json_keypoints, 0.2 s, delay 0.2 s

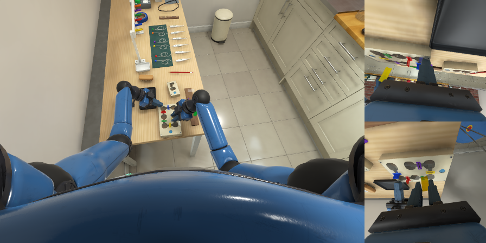R 457 37 99, 3 54 -84, -98 -14 -13, 19. L 569 124 48, 1 -70 -72, 100 2 0, 0. Camera 91 -1 821, 43 -1 -90, -1 -100 0
{"right": {"points": [452.7, -28.5, 199.2, 476.0, 39.6, 101.2, 437.6, 34.0, 96.0]}, "left": {"points": [567.3, 207.3, 134.5, 579.0, 124.1, 48.3, 559.0, 123.7, 48.3]}}

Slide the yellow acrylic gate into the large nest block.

{"right": {"points": [454.2, -18.2, 185.1, 460.8, 48.2, 84.0, 427.7, 44.6, 85.0]}, "left": {"points": [567.8, 207.0, 133.2, 579.0, 123.8, 46.9, 559.0, 123.5, 46.9]}}
